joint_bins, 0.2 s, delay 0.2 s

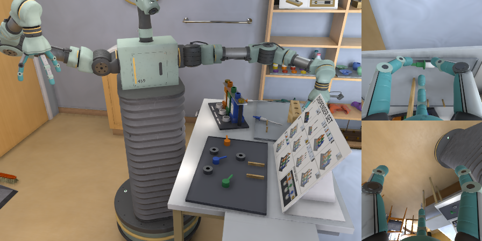R joints 168 73 -126 113 -130 165 57, 278 -417 1176, 0 0 -100, 0 100 0, 142, tips 0 -82 147, 71 41 147, -71 41 147. L joints 98 85 -110 49 -111 98 -62, 311 765 864, 0 0 -100, 100 7 0, 45, tips 0 30 146, 27 -15 147, -26 -16 147. Torso joints 316. Base. Camera 1427 -114 1537, -87 17 -47, 20 98 -2

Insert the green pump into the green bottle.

128 128 128 128 128 128 128 255 128 128 128 128 128 128 128 128 128 119 128 126 130 138 116 134 81 128 128 128 128 128 128 128 128 128 128 128 128 128
